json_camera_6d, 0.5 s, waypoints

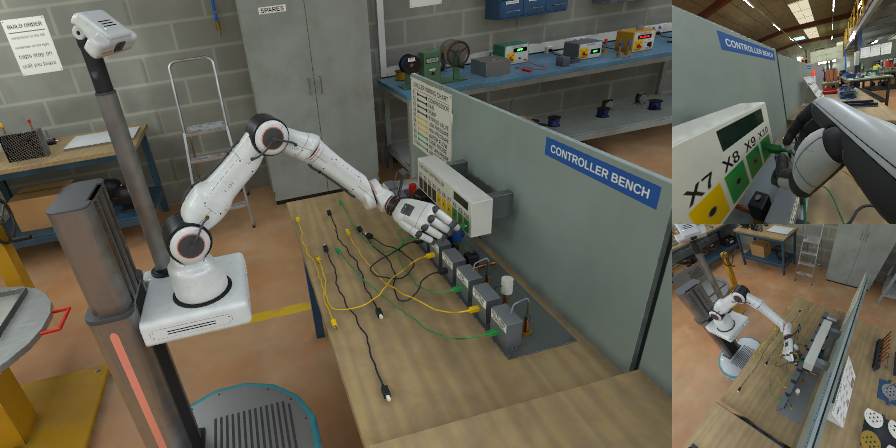R 368 21 1408, 86 48 20, 17 9 -98, 7, tips 24 46 155, 25 88 157, 9 62 105, -14 57 94, -30 56 84. Base. Camera 912, -11 -88 -47
{"arm": {"position": [0.368, 0.021, 1.408], "rotation": [0.485, -0.874, 0.000, 0.172, 0.095, -0.981], "gripper": 0.007, "thumb": [0.024, 0.046, 0.155], "index": [0.025, 0.088, 0.157], "middle": [0.009, 0.062, 0.105], "ring": [-0.014, 0.057, 0.094], "little": [-0.030, 0.056, 0.084]}, "base": [0.000, 0.000, 0.000]}

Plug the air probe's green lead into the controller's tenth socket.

{"arm": {"position": [0.367, 0.022, 1.409], "rotation": [0.481, -0.877, -0.006, 0.170, 0.100, -0.980], "gripper": 0.000, "thumb": [0.024, 0.051, 0.155], "index": [0.026, 0.081, 0.157], "middle": [0.009, 0.061, 0.105], "ring": [-0.014, 0.057, 0.093], "little": [-0.030, 0.055, 0.085]}, "base": [0.000, 0.000, 0.000]}
